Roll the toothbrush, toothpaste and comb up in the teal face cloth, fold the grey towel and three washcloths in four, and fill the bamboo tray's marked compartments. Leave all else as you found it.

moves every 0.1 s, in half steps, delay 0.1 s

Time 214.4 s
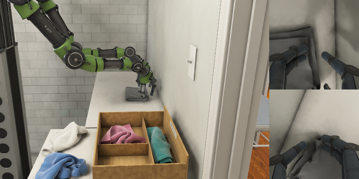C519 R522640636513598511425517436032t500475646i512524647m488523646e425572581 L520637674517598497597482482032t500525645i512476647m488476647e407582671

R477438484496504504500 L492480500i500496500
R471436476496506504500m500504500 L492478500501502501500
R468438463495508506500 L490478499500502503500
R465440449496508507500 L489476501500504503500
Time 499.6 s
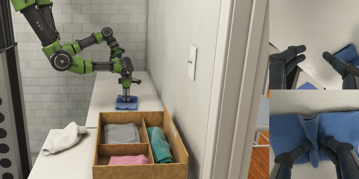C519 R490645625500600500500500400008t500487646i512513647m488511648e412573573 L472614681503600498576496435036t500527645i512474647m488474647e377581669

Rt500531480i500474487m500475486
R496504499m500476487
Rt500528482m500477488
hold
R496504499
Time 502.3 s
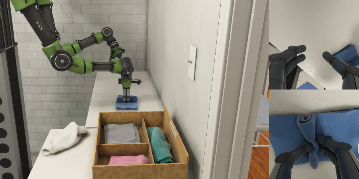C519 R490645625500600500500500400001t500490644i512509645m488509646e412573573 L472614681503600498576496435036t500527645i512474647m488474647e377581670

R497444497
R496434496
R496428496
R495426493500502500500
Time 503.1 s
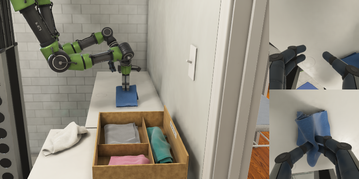C519 R489624624500600500499500400001t500491644i512509645m488509646e410574571 L472614681503600498576496435036t500527645i512474647m488474647e377581669

R495434490500506500500
R495444490500506500500
R497452492500506500500
R497468494
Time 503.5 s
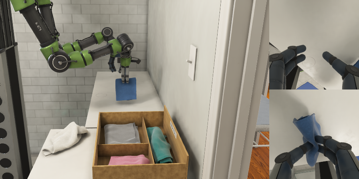C519 R489613622500600500496500400001t500491644i512509645m488509646e410574571 L472614681503600498576496435036t500527645i512474647m488474647e377581669

hold
hold
hold
hold
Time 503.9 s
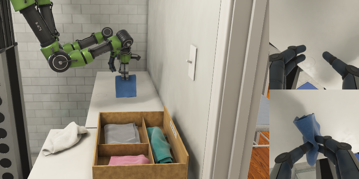C519 R489609622500600500494500400001t500491644i512509645m488509646e410574571 L472614681503600498576496435036t500527645i512474647m488474647e377581669

hold
hold
hold
hold
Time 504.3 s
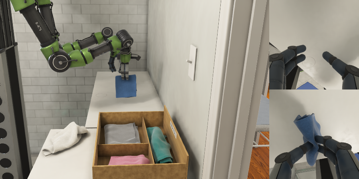C519 R489609622500600500494500400001t500491644i512509645m488509646e410574571 L472614681503600498576496435036t500527645i512474647m488474647e377581669

hold
hold
hold
hold
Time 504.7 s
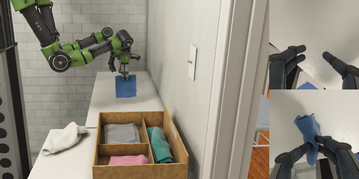C519 R489609622500600500494500400001t500491644i512509645m488509646e410574571 L472614681503600498576496435036t500527645i512474647m488474647e377581669

hold
hold
hold
hold
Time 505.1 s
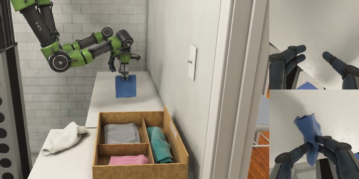C519 R489609622500600500494500400001t500491644i512509645m488509646e410574571 L472614681503600498576496435036t500527645i512474647m488474647e377581669

hold
hold
hold
hold
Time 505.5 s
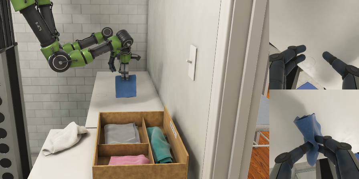C519 R489609622500600500494500400001t500491644i512509645m488509646e410574571 L472614681503600498576496435036t500527645i512474647m488474647e377581669

hold
hold
R492488482500504500500
R488476465500510500500
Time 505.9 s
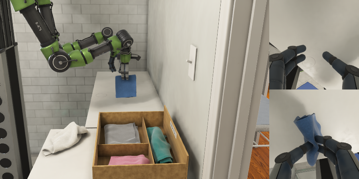C519 R489609622500600500494500400001t500491644i512509645m488509646e410574571 L472614681503600498576496435036t500527645i512474647m488474647e377581669

R483468450500514500500
R480464441500516500500
R478462434500518500500
R478462429500518500500
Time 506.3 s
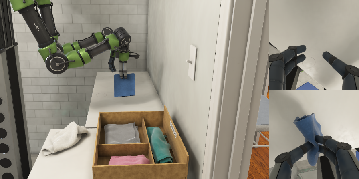C519 R487605615500600500487500401001t500491644i512508645m488509646e407575568 L472614681503600498576496435036t500527645i512474647m488474647e377581669

R477464425500520500500
R476464419500522500500
R475466412500524500500
R474468406500526500500
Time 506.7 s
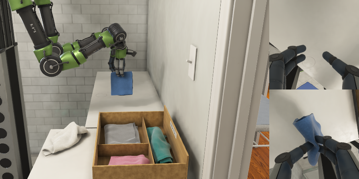C519 R483598602500600500476500403001t500491644i512508645m488509646e403578564 L472615681503600498576496435036t500527645i512474647m488474647e377581669

R472472399499526501500
R474474395499528501500
R472478391499530501500
R471480390500530500500
